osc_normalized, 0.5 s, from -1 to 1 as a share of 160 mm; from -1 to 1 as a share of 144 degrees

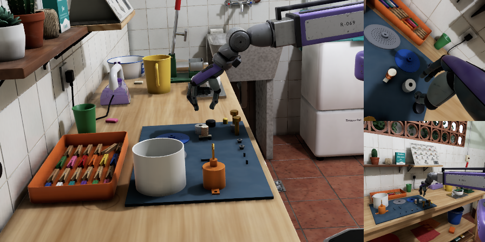R 623 -274 95, 0 -1 -100, 86 -50 0, 33, tips 15 24 122, 24 72 123, 6 72 123, -8 31 78, -18 32 70. Base. Camera 1371 894 513, -47 -82 -32, -86 51 -6

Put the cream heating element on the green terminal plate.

[0.225, 0.324, -0.108, 0.000, 0.000, 0.000, 0.28, 0.000, 0.000, 0.000, 0.000, 0.000, 0.000, 0.000, 0.000, 0.000, 0.000, 0.000, 0.000, 0.000, 0.000, 0.000, 0.000, 0.000, 0.000]
